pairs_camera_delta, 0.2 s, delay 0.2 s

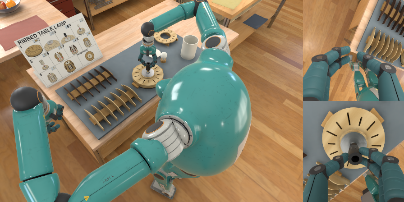R -22 -218 1173, -2 59 81, 100 3 0, 18, tips 0 -17 145, 12 19 146, -12 18 147. L -358 76 746, -11 34 94, 41 -84 35, 12, tips 0 15 146, 12 -14 147, -12 -14 147. Base. Camera 953, 2 -59 -81

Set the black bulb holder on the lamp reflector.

R: position x=-2 y=+4 z=+6 rotation rx=+0.0 ry=+1.0 rz=-1.3 grip=-15 thumb thumb_x=+0 thumb_y=+12 thumb_z=-5 index index_x=+0 index_y=-10 index_z=-3 middle middle_x=+0 middle_y=-10 middle_z=-3 | L: position x=+0 y=+0 z=+0 grip=-1 thumb thumb_x=+0 thumb_y=+0 thumb_z=+0 index index_x=+0 index_y=+0 index_z=+0 middle middle_x=+0 middle_y=+0 middle_z=+0
